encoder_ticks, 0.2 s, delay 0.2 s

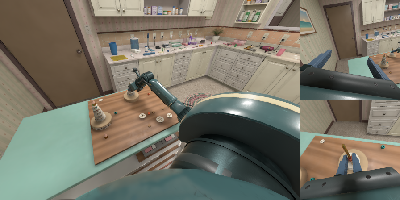R joints 30 35 -7 87 -138 65 -6, 631 -370 958, 74 13 -66, 18 -98 0, 15. L joints -3 58 69 136 -84 72 -14, 338 367 1315, 93 -35 -7, -35 -86 -38, 110. Torso joints 424. Base. Head -43 40. Camera 91 -58 1362, 56 -52 -64, -68 -73 0
2392,2451,1967,3036,484,2786,1978,15,2017,2708,2832,3595,1090,2870,1894,110,424,0,0,2048,1558,2503

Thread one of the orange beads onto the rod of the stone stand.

2390,2451,1967,3033,484,2781,1976,28,2017,2708,2832,3595,1090,2870,1894,110,424,0,0,2048,1558,2503
